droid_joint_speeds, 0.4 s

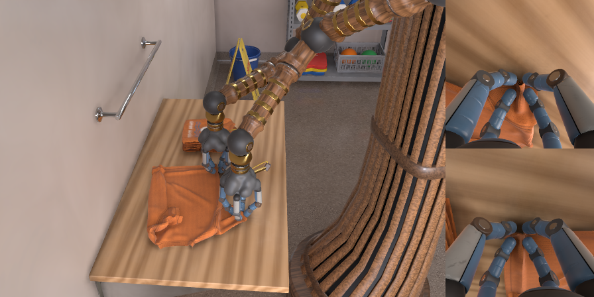R joints 63 23 -94 85 23 -84 -9, 565 -202 19, 0 0 -100, 79 61 0, 23, tips 0 -21 179, 20 0 179, 0 22 179, -23 -1 178. L joints -70 60 126 85 -57 -56 -60, 535 62 19, 1 0 -100, -91 41 -1, 24, tips 0 21 179, 20 0 179, -1 -23 179, -22 0 179. Torso joints 617. Base. Camera 788 1174 1080, -14 -81 -57, -98 20 -3

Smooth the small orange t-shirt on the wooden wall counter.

[-0.03, 0.00, 0.02, -0.01, 0.00, 0.00, 0.01, 0.96, 0.000, 0.016, -0.001, -0.015, 0.000, 0.000, 0.000, -0.014, 0.000, 0.012, 0.000, 0.000, 0.00, 0.00, 0.00, -0.01, 0.00, 0.00, 0.01, 0.96, 0.000, -0.018, 0.000, -0.017, 0.000, 0.001, -0.001, 0.016, 0.001, 0.015, 0.000, 0.000, 0.000, 0.000, 0.000, 0.000]
